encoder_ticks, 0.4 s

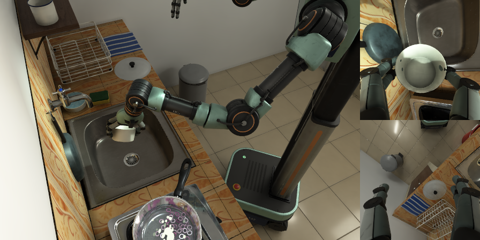R joints 57 0 59 0 -116 -90, 657 -237 1163, 0 0 -100, 0 100 0, 126, tips 0 -75 146, 12 74 147, -12 74 147. L joints 27 34 75 32 -82 22, 616 489 1050, 37 3 -93, -79 -51 -34, 76, tips 0 49 146, 12 -46 147, -12 -44 147. Torso joints 889. Camera 208 1015 1866, 22 -61 -76, -94 -34 0
2697,2047,2715,2047,733,1024,126,0,-75,146,12,74,147,-12,74,147,2358,2435,2898,2413,1112,2302,76,0,49,146,12,-46,147,-12,-44,147,889

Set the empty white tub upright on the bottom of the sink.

2697,2048,2716,2047,732,1024,126,0,-75,146,12,74,147,-12,74,147,2407,2368,2797,2483,1214,2376,62,0,37,146,12,-35,146,-12,-34,147,889
